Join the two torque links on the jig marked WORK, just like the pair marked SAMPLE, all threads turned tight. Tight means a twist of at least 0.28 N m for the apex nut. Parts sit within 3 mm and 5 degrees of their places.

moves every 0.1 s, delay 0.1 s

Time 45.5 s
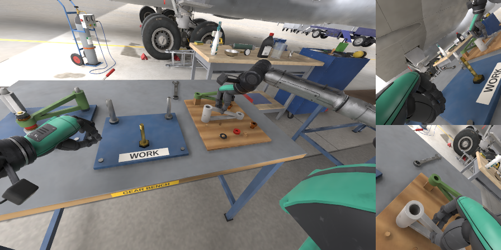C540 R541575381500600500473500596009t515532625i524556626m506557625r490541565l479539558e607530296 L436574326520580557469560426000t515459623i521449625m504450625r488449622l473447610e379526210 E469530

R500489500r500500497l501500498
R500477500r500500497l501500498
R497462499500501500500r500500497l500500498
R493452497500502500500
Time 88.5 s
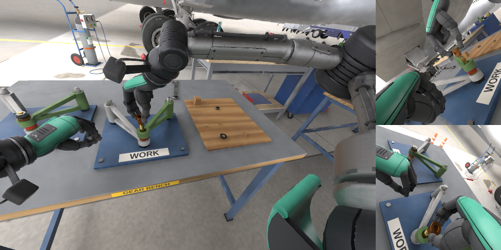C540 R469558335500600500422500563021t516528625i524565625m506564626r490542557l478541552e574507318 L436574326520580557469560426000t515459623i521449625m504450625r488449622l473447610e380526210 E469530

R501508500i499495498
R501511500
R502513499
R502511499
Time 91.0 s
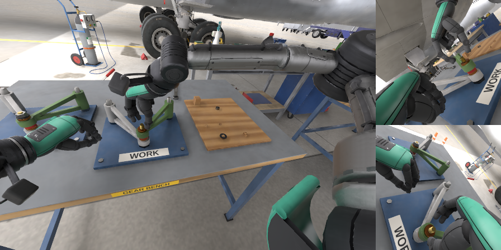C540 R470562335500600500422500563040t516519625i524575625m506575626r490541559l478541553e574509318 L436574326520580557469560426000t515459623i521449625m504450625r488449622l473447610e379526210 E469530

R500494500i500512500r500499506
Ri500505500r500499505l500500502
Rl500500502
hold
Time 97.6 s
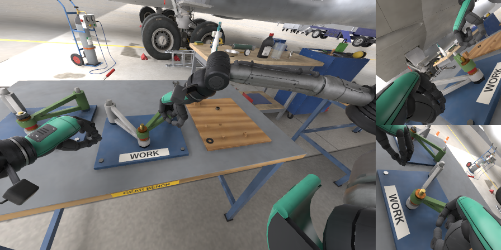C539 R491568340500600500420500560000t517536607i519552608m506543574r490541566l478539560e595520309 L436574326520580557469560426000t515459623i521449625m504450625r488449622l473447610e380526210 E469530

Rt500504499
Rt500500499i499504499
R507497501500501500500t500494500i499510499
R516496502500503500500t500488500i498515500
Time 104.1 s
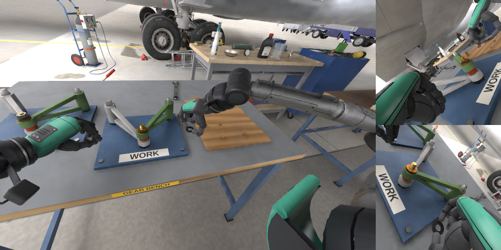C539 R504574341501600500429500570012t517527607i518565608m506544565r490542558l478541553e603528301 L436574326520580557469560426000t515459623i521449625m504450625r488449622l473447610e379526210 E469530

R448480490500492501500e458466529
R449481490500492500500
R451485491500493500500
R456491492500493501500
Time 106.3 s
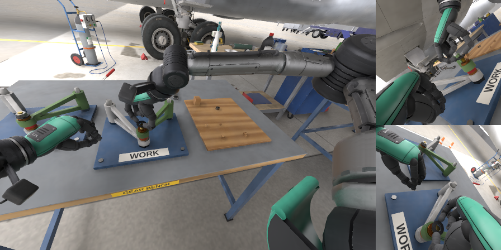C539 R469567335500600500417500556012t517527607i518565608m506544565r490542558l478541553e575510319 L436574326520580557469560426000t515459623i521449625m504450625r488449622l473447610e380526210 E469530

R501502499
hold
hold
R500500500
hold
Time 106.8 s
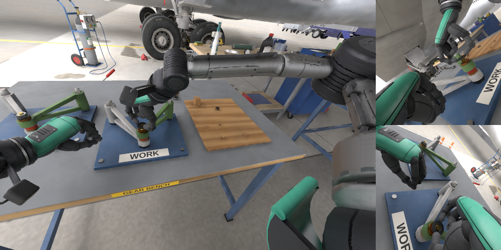C539 R470568335500600500417500556012t517527607i518565608m506544565r490542558l478541553e575510319 L436574326520580557469560426000t515459623i521449625m504450625r488449622l473447610e380526210 E469530

R500502500
R500505500
R500507500
R500506500
R500504499
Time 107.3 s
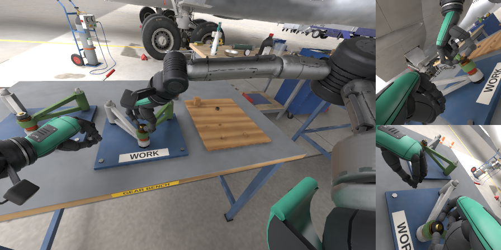C539 R470570335500600500417500556012t517527607i518565608m506544565r490542558l478541553e575511319 L436574326520580557469560426000t515459623i521449625m504450625r488449622l473447610e379526210 E469530

hold
hold
R500499500
hold
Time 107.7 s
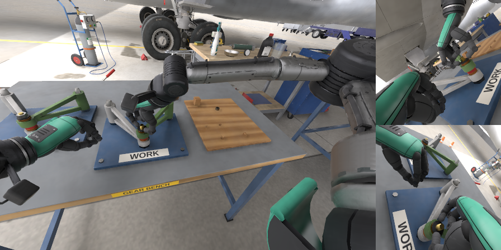C539 R469571335500600500417500556012t517527607i518565608m506544565r490542558l478541553e574512319 L436574326520580557469560426000t515459623i521449625m504450625r488449622l473447610e379526210 E469530

hold
R500499500t500502499i500497499
R500498500t501500500i500499500
Rt500499500i500501500
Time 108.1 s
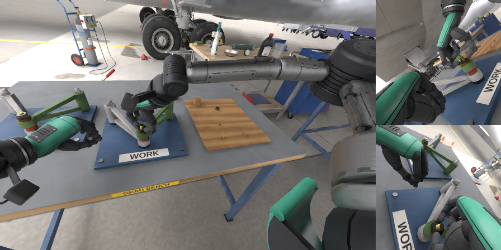C539 R469571335500600500417500556012t517527607i518565608m506544565r490542558l478541553e574512319 L436574326520580557469560426000t515459623i521449625m504450625r488449622l473447610e379526210 E469530

R500498500t500498500i500502500
R500493499t499497500i500503500
R500486499t499493500i499508500m500499504r500500502l500499502
R500481500t498491500i499511500m500500506r500500504l500499504
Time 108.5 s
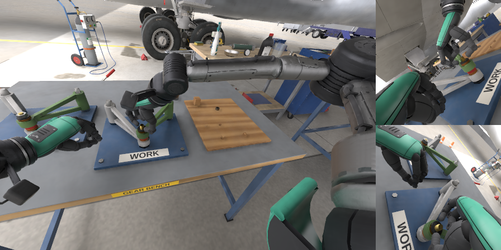C539 R469570335500600500417500556015t517525607i517567608m506544565r490542558l478541553e575511319 L436574326520580557469560426000t515459623i521449625m504450625r488449622l473447610e379526210 E469530

R500480500m500500506r500499503l500499503
R500487500t499496500m500500505r500500502
Rt500499500m500500504r500500502l501500502
R500499500r500500502
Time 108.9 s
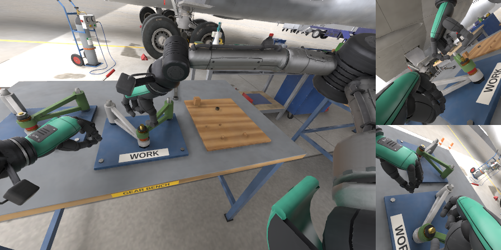C539 R469563335500600500417500556029t515516607i516577608m506544571r490541561l478540556e575510318 L436574326520580557469560426000t515459623i521449625m504450625r488449622l473447610e379526210 E469530

Rr500500502
Rr500500502l500500502
Rr500500502
Ri499501502
Rt501496508i498506510
Rt502486515i498517516
Rt499477515i499522513r500499501
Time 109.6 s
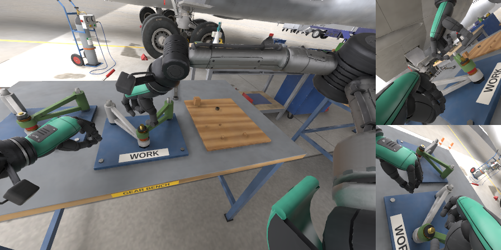C539 R469563335500600500417500556031t516516609i515580611m506544574r490541565l478539559e575509318 L436574326520580557469560426000t515459623i521449625m504450625r488449622l473447610e379526210 E469530

Rt499477508i501517506
hold
Rt500494500i501505499
Rt499497500
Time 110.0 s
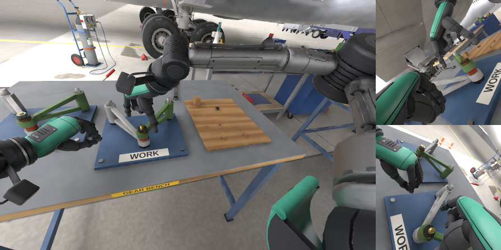C539 R469563335500600500417500556067t516491623i515603624m506544574r490540566l478540559e575509318 L436574326520580557469560426000t515459623i521449625m504450625r488449622l473447610e379526210 E469530

hold
Rt500499500
hold
R501496500t500509501i500488502
R502487501t500512502i500483502
R509485508500499500500t500514501i500483501
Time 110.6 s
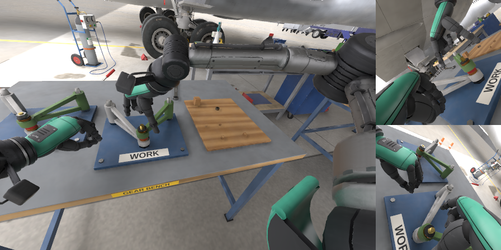C539 R469562335500600500417500556070t515489623i515604624m506544574r490540566l478540559e575509318 L436574326520580557469560426000t515459623i521449625m504450625r488449622l473447610e379526210 E469530

R522492520500497500500t500510500i500487500e519505492
R533502529500495500500t500505499i500488500
R537507534500494500500t500503498i500494500
R538510534500494500500t500508500i500495500
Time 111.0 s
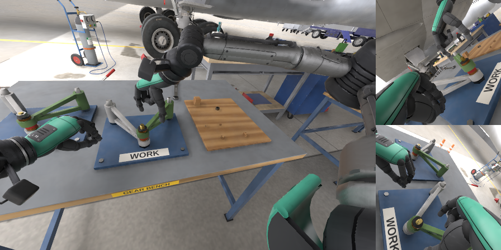C539 R477559342500600500415500552044t515504625i515583625m506544574r490540566l478540559e582512316 L436574326520580557469560426000t515459623i521449625m504450625r488449622l473447610e380526210 E469530

R538511534500495500500t500511500i500497500
R537511533500495499500t500501500i500498500
R537511533500494499500t500504500i500493500m500500499r500500499l501500499
R537510533501494500500i500499500m500500501r500500501l501500500
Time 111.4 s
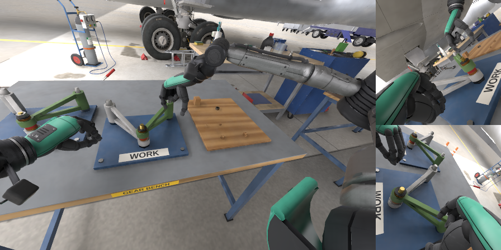C539 R493563356500600500411500545034t515512625i515578625m506544574r490540566l478540559e592520311 L436574326520580557469560426000t515459623i521449625m504450625r488449622l473447610e379526210 E469530

R538511534501495500500t500504500e507506493
R538511534500495500500t500504500m500500501r500500501
R537510533500494500500i500497500m500500499r500500499
R537511533500494499500t500501500i499500500m500500499r500500499
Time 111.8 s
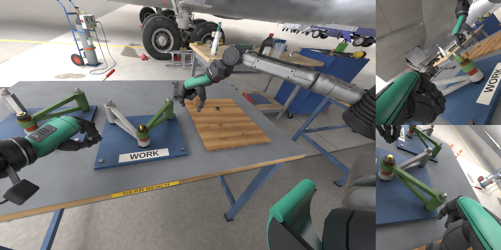C539 R509568371499600500407500538031t515514625i515577625m506544575r490540566l479539559e595523309 L436574326520580557469560426000t515459623i521449625m504450625r488449622l473447610e379526210 E469530

R537510533501494499500t500501500i500501500
R537510533501494500500t500501500m500500501
R537510533500494500500i500501500
R537510533500495499500e484497513
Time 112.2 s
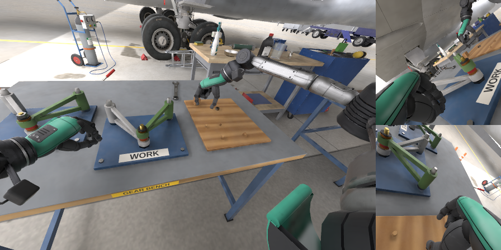C539 R525573385500600500405500530029t515516625i515577625m506544574r490540566l479539559e594525310 L436574326520580557469560426000t515459623i521449625m504450625r488449622l473447610e380526210 E469530

R537511533501495499500
R532510529501495500500
R523512520
R513510511501498499500
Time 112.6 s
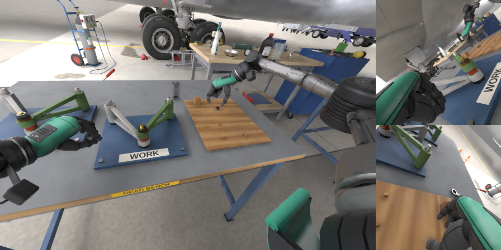C539 R540577398499600500402500522029t515516625i515577625m506544575r490540566l479539559e586525316 L436574326520580557469560426000t515459623i521449625m504450625r488449622l473447610e380525210 E469530

R505505504501499499500
hold
R500499500
hold
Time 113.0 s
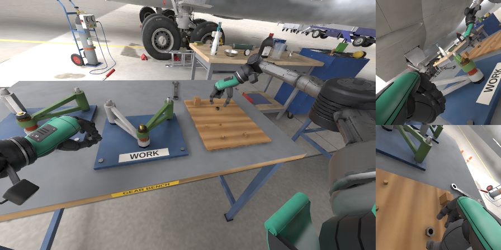C539 R543580401500600500402500520029t515516625i515577625m506544575r490540566l479539559e583527318 L436574326520580557469560426000t515459623i521449625m504450625r488449622l473447610e380525210 E469530

hold
R501507500t500505500i500495500
R501513500
R501514500t500505500i500495500
R500509500t500504500i500495500
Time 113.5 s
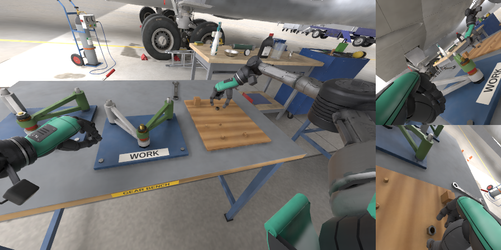C539 R543582401500600500402500521024t515519625i515574625m506544575r490540566l479539559e583528318 L436574326520580557469560426000t515459623i521449625m504450625r488449622l473447610e380526210 E469530

R500505500t500504500i500495500
Rt500504500i500495500
Rt500505500i500495500
Rt500505500i500495500
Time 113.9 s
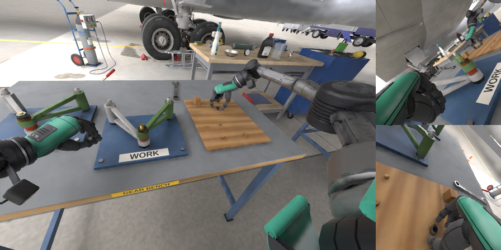C539 R543585401500600500402500520017t515524625i515569626m506544575r490540566l479539559e582529319 L436574326520580557469560426000t515459623i521449625m504450625r488449622l473447610e380526211 E469530

Rt499505500i500494500
Rt499505500i500494500
Rt500505500i501493500
Rt500505500i501493500
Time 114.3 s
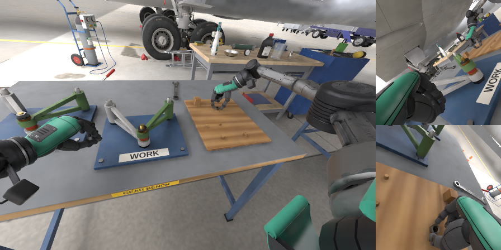C539 R543585401500600500402500520009t515530625i515564626m506544575r490540566l479539559e582528319 L436574326520580557469560426000t515459623i521449625m504450625r488449622l473447610e380526211 E469530

Rt500501499i500496499
R501499500t501506498i501492497m500500499
R500492499t501512496i502487495m500500497r500500497l500500498
R497482497500498500500t502517495i503485495
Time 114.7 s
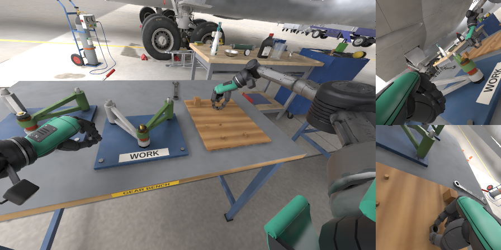C539 R543585401500600500402500520007t515531625i515561626m506544575r490540566l479539559e582528319 L436574326520580557469560426000t515459623i521449625m504450625r488449622l473447610e380526211 E469530

R485477487500490500500m500500497r500500497l501500497
R474478476500481500500m500500497r500500497e499490501
R466482469499476500500t501515495m500500497l501501498e497491501
R463486466499474500500m500500497r500500497l500500498e495493502
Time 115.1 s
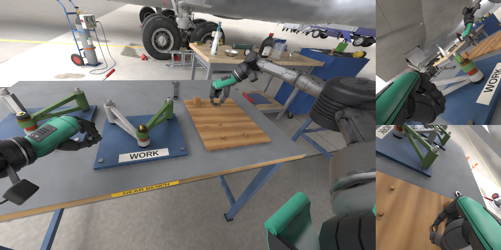C539 R537577396500600501400500507005t515532624i517561626m506544571r490540562l479540556e583526318 L436574326520580557469560426000t515459623i521449625m504450625r488449622l473447610e379525210 E469530

R461489465500472500500e493495503
R461490465500472500500t502514496m500500497r500501497l500500498e490494504
R461490465499472500500e485495507
R461489465499472500500e483494507
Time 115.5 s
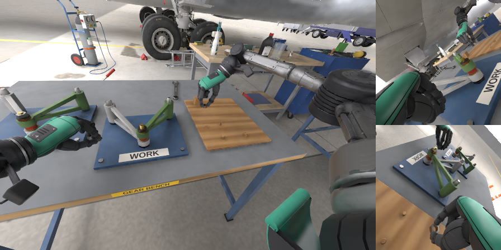C539 R522572382501600501405501468005t515533624i517561626m506544568r490540559l479540554e580523319 L436574326520580557469560426000t515459623i521449625m504450625r488449622l473447610e379525210 E469530

R461490464499472500500i501485495m500500497r500501498l500501498e481493507
R461489464499473501500
R461489465499473501500
R461490465499472500500t503515495m500501498r499501499l500501499
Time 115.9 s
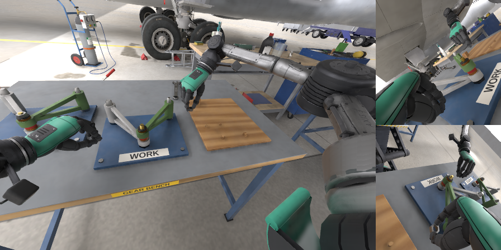C539 R505567367500600501426501433005t515532624i515561626m506544564r490542557l478541552e573520322 L436574326520580557469560426000t515459623i521449625m504450625r488449622l473447610e380525210 E469530

R461490465500472500500e469491507
R462489465500473500500
R462489465500473500500
R461490464499473500500t501514496r500501499
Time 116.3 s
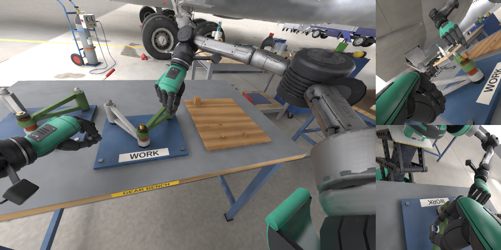C540 R489563352500600501458501409005t516533624i515561626m506545563r490542556l478542551e560517325 L436574326520580557469560426000t515459623i521449625m504450625r488449622l473447610e380525210 E469530

R461490464499473500500e457492501
R464491467500474500500
R475498477500482501500
R488506488499491501500
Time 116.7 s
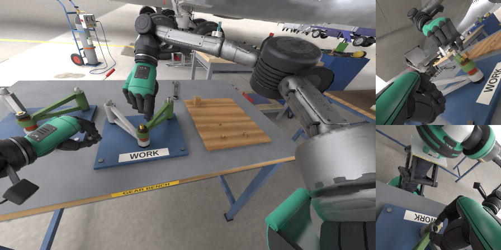C540 R473559337501600501497501400006t516532624i515561626m506545563r490543556l478542551e543514326 L436574326520580557469560426000t515459623i521449625m504450625r488449622l473447610e380525210 E469530

R497506497
R500503500500499500500
hold
hold
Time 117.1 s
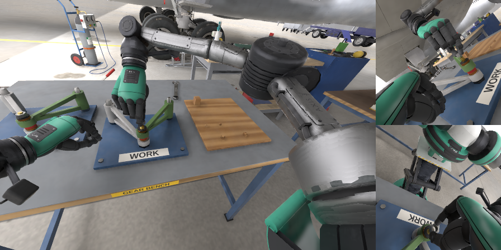C540 R470561334500600500505500400006t516532624i515561626m506545562r490543556l478542551e539515325 L436574326520580557469560426000t515459623i521449625m504450625r488449622l473447610e379525210 E469530

hold
hold
R500500501
R500501501t500514496
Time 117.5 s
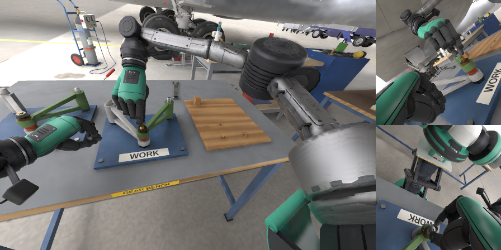C540 R470561335500600500505500400006t516532624i515561626m506545562r490543556l478542551e539516326 L436574326520580557469560426000t515459623i521449625m504450625r488449622l473447610e380525210 E469530

R500503500
R500504500
R500504500
R500504500
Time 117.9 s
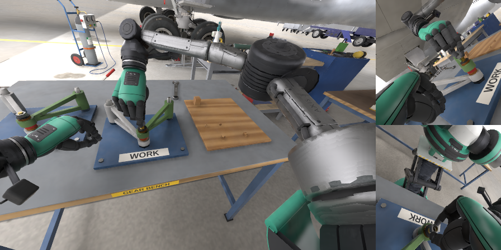C539 R470562335500600500505500400006t515532624i515561626m506545562r490543556l478542551e539516326 L436574326520580557469560426000t515459623i521449625m504450625r488449622l473447610e380525210 E469530

R500503500500502500500
R500502500500506500500
R500500500500516500500e515497500
R501500500500528500500
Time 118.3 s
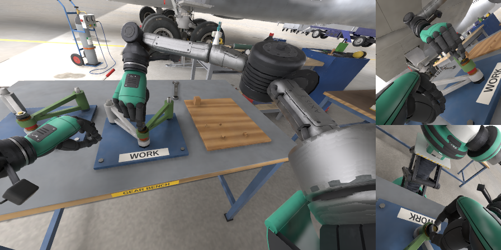C539 R470564335500600500499500400006t515532624i515561626m506545562r490543556l478542551e540517326 L436574326520580557469560426000t515459623i521449625m504450625r488449622l473447610e380525210 E469530

R501499500501541500500
R501500499501552500500e551496496
R501499499500557501500
R501499499500558501500e550491487
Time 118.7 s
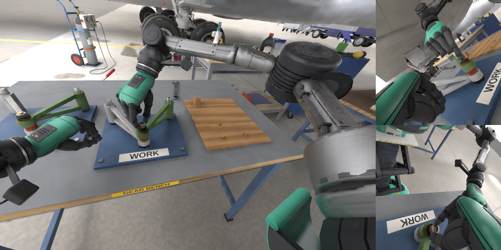C539 R470564335501600501440501420006t514532624i515561626m506545562r490543556l478542551e555516326 L436574326521580557469560426000t515459623i521449625m504450625r488449622l473447610e380525210 E469530

R500499499500557501500
R500499499500554501500e534482483
R500499499500550501500
R500499499500546500500
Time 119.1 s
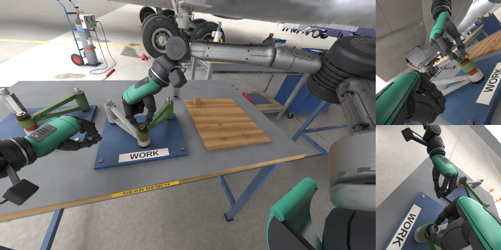C539 R470564335501600500401501488006t513532624i515561626m506545562r490543556l478542551e572511320 L436574326521580557469560426000t515459623i521449625m504450625r488449622l473447610e379525210 E469530

R500500499500543500500t504515495
R500500499501542500500e497484494
R500500499501542499500e492499503
R500500499501545499500e485505509
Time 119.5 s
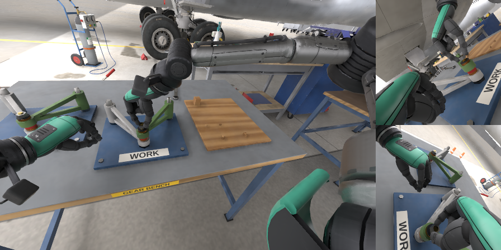C539 R470564334500600499412500548005t514533624i515561626m506545562r490543556l478542551e575503316 L436574326520580557469560426000t515459623i521449625m504450625r488449622l473447610e380525210 E469530

R499500500500551499500
R499499500501556499500
R499499500501558499500
R499500500501559499500e443481500
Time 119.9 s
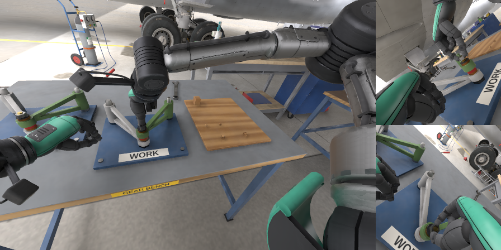C540 R469564334500600499468501595005t514532624i515561626m506545562r490543556l478542551e564501318 L436574326520580557469560426000t515459623i521449625m504450625r488449622l473447610e379525210 E469530

R499500500500559499500
R499499499500559498500e442488493
R499500499500559498500
R499500499500559498500e453500492
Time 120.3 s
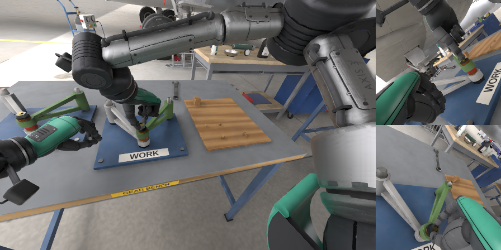C539 R469564335499600499550501587005t514532624i515561626m506545562r490543556l478542551e542495318 L436574326520580557469560426000t515459623i521449625m504450625r488449622l473447610e379525210 E469530

R500500499500558498500e458499489
R500499500500555499500e464497487
R500499500500547499500e474501491
R500499500500533499500
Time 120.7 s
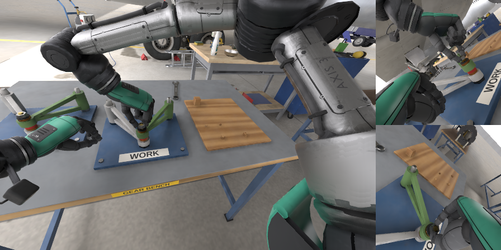C539 R469564335499600500597501523005t515533624i515561626m506545562r490543556l478542551e525494314 L436574326520580557469560426000t515459623i521449625m504450625r488449622l473447610e380525211 E469530

R500499500500516500500
R500500500500505500500
hold
hold
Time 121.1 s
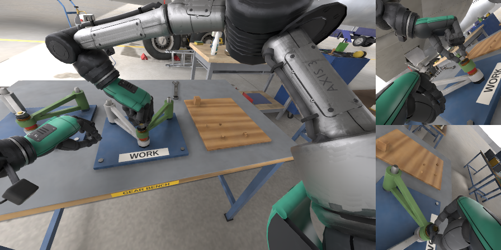C540 R469564335500600500600500501005t515532624i515561626m506545562r490543556l478542551e521495313 L436574326520580557469560426000t515459623i521449625m504450625r488449622l473447610e379525210 E469530

R500500500500498500500t502509498i502491497
R500500500500495500500t500501500i500498500
R500499500500485500500t500499500i500501500
R500499500500472501500t500499500i500501500
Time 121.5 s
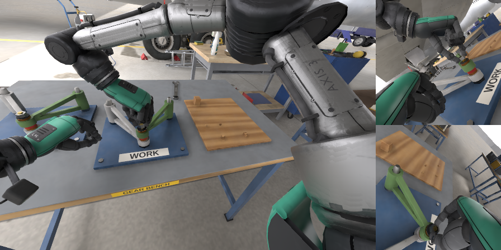C540 R469564335500600500600500507007t515532625i515562626m506545562r490543556l478542551e521495313 L436574326520580557469560426000t515459623i521449625m504450625r488449622l473447610e380525210 E469530

R500500500500458501500t500498500i500501500e518486498
R500500499500447500500t500497500i500502500
R500499499500442500500t500494500i500505499m500499503r500498502l500499502
R500499499500442500500m500499504r500499504l500499503e541490502
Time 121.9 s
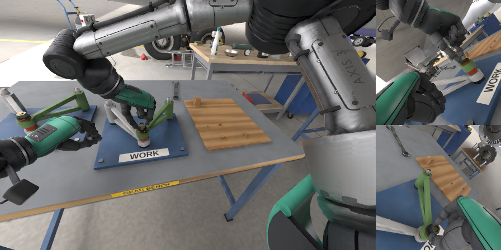C539 R469564335500600500575500566011t515529625i515565626m506545563r490543556l478542551e528491313 L436574326520580557469560426000t515459623i521449625m504450625r488449622l473447610e380525211 E469530

R500499500500442500500t500498500i500502499m500499508r500498507l501498506
R500500499500441500500m500499507r500499506l501499504e553502504
R500500499500441501500m500499504r500499503
R501500499500442501500i500499500m500499503r500500502l500500502e561528510
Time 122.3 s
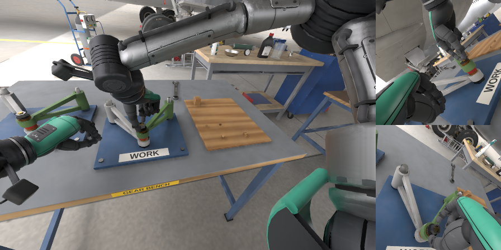C540 R469564334501600500500500600015t515526625i515568625m506543571r490541563l478540556e547489314 L436574326521580557469560426000t515459623i521449625m504450625r488449622l473447610e380525210 E469530

R502500500500443501500m500500502r500500502
R502500501500444501500m500500502
R501500501500448501500m500501502r500500502l501500501
R500500501500452501500l501500501e523522500
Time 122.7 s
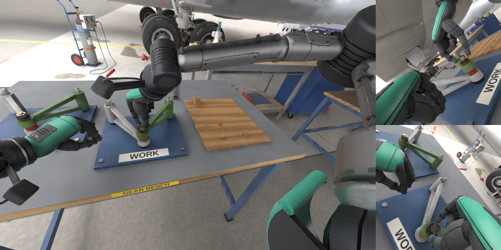C539 R469564334501600500426500567014t515526625i515568625m507543573r490541564l478540558e570501317 L436574326520580557469560426000t515459623i521449625m504450625r488449622l473447610e379525210 E469530

R500500501499455500500e512524504
R500499501499455500500l500499501e503534510
R501501501499453500500e496541513 Le500501500
R502501502499449500500e485536514
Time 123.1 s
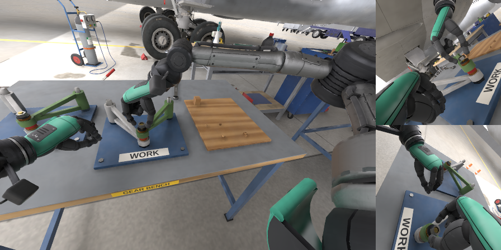C540 R469564334501600501400501507014t515526625i515568625m507543574r490541566l479539559e576512319 L436574326520580557469560426000t515459623i521449625m504450625r488449622l473447610e380525210 E469530

R501501501499445500500
R500501500499442500500
R499500500500440501500
R500500500500440501500e446502510
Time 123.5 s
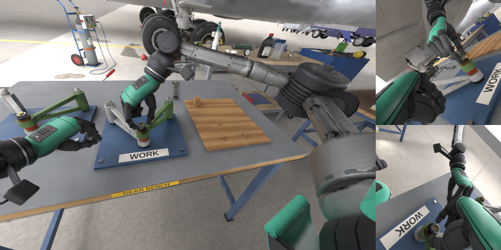C539 R470565335500600501426501433014t515526625i515568625m507543574r490541566l478539559e565524325 L436574326520580557469560426000t515459623i521449625m504450625r488449622l473447610e379526210 E469530

R500501500500440500500e443495505
R500500501500441499500
R500500500501441499500e445495497
R500500500501448499500e458489493
